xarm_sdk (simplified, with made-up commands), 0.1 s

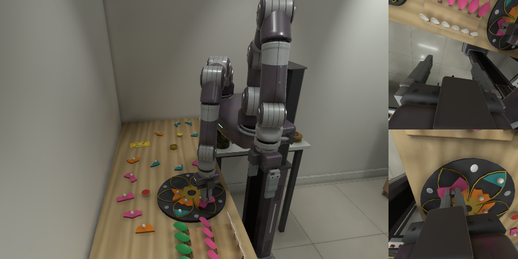R 241 182 862, 0 0 -100, 99 13 0, 12. L 141 408 1097, 0 0 -100, 0 -100 0, 94. Base. Camera 484 931 1574, -22 -87 -45, -97 25 0
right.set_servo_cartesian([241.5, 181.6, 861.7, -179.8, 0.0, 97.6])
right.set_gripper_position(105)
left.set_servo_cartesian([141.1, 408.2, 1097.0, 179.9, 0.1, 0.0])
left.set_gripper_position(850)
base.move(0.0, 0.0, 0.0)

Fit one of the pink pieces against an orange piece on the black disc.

right.set_servo_cartesian([241.4, 181.2, 861.0, -179.8, 0.0, 97.6])
right.set_gripper_position(69)
left.set_servo_cartesian([141.0, 408.3, 1097.0, 179.9, 0.1, 0.0])
base.move(-0.2, 0.0, 0.0)
